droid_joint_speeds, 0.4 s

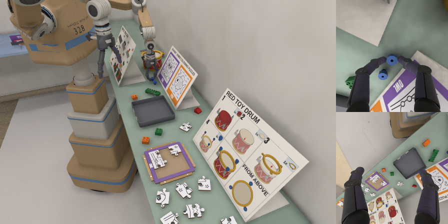R joints 138 39 -123 119 -73 31 86, 338 -287 338, 0 0 -100, 21 98 0, 126, tips 0 -74 146, 0 74 147. L joints 84 12 -127 78 -51 1 38, 395 184 23, 0 0 -100, 50 86 0, 25, tips 0 21 146, 0 -21 146. Torso joints 587. Base. Camera 729 -1078 765, -14 77 -63, 99 16 -2

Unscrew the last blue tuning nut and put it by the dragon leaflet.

[0.00, 0.00, 0.00, 0.00, 0.00, 0.00, 0.00, 0.00, 0.000, 0.000, 0.000, 0.000, 0.000, 0.000, 0.35, 0.17, 0.06, 0.45, -0.16, 0.06, -0.23, 0.75, 0.000, 0.003, 0.000, 0.000, 0.000, 0.000, 0.000, 0.000, 0.000, 0.000]
